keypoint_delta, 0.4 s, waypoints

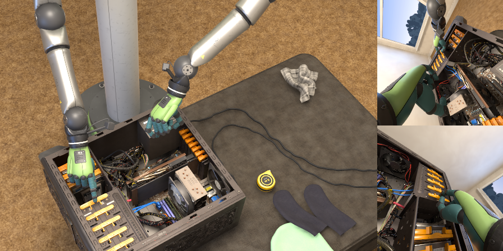R -230 1570 854, 4 98 -22, 16 -22 -96, 0, tips 33 78 95, 31 110 121, 5 40 64, -10 37 59, -22 38 55. L 11 1438 972, 24 90 -36, 84 -1 54, 32, tips 16 -14 108, 16 -79 109, 6 -43 74, -10 -40 66, -21 -39 59. Camera 2211, 4 82 57, 100 -5 0

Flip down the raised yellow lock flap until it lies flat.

R482509496496501509494503509t500500500i482487503m500500500r500500500l500500500 L499500499503500503496501498t500500500i500501500m500500500r500500500l500500500
